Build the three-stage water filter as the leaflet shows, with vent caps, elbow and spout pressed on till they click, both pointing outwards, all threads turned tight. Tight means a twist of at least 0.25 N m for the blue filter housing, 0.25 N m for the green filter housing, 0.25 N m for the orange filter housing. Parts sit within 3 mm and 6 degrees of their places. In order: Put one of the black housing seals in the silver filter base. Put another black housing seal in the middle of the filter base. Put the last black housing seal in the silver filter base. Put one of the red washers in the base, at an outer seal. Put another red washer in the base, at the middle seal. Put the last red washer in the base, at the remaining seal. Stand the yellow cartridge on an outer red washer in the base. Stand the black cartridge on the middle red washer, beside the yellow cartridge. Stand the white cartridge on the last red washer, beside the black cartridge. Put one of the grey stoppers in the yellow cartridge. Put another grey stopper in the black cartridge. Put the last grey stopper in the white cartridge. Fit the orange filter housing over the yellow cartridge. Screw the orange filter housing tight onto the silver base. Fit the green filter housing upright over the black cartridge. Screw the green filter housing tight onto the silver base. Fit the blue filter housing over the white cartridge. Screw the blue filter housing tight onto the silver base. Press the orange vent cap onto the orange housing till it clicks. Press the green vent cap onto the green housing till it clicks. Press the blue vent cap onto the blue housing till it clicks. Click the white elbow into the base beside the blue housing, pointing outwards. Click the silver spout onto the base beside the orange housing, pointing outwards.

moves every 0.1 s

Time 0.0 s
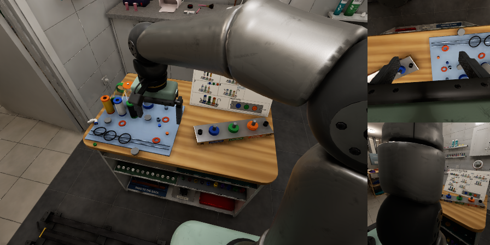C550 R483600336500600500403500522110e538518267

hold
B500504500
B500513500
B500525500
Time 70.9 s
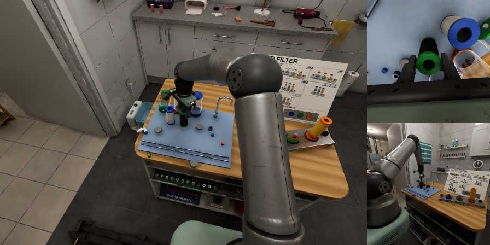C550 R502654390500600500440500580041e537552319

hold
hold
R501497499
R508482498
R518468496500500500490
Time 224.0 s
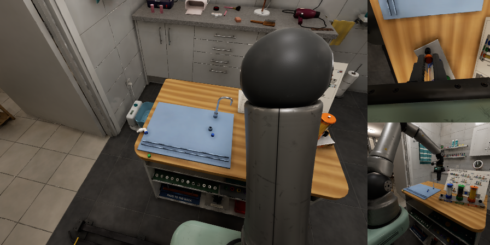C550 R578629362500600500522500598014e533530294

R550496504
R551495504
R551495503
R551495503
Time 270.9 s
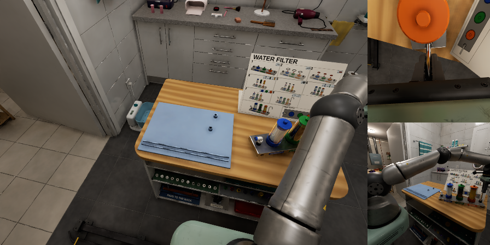C550 R668645370501600500484500599009e594577319

R500507501
R500500501
R500498501
hold
hold
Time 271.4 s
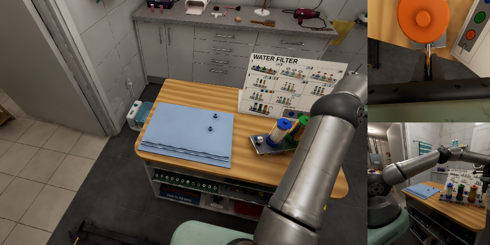C550 R668645370501600500484500599009e593576319

R500498501500500501540
R500498501500500501540
R500500500500500501540
R500500500500500500540
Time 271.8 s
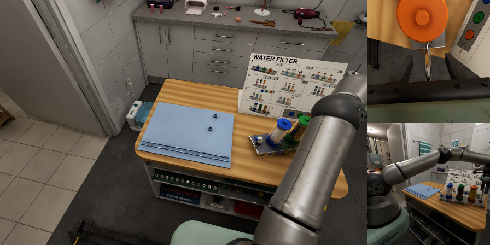C550 R668644370500600501484499599076e594577319

R500500500500500500529
hold
R500491500
R500473500
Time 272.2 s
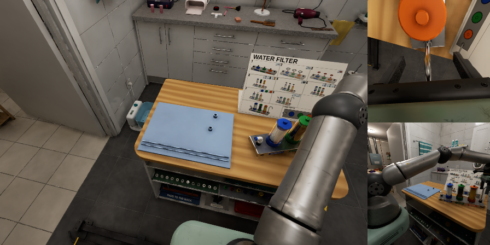C550 R668641370500600501484499599090e594576318

R500461499
R500459499
R500459500
R500459500
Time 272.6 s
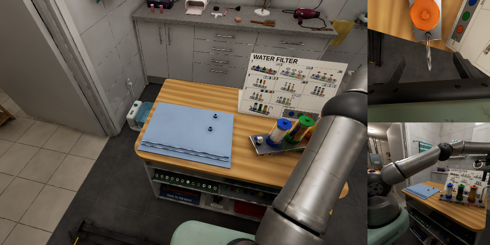C550 R668622370500600501484499599090e596572315

R500469500
R500486500
hold
hold
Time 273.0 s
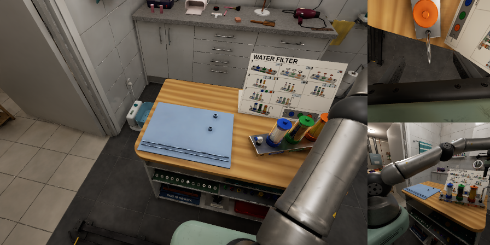C550 R668616370500600501485499599090e599573313

hold
hold
hold
hold
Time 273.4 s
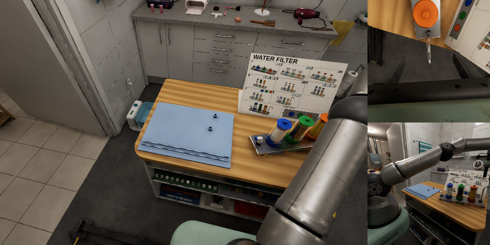C550 R668616370500600501484499599090e599573313

hold
hold
hold
hold
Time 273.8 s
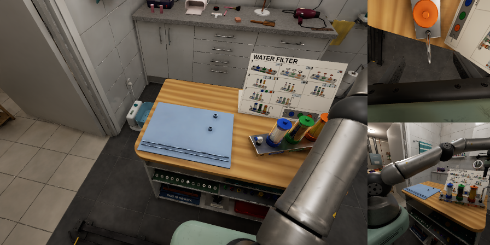C550 R668616370500600501484499599090e599573313

done
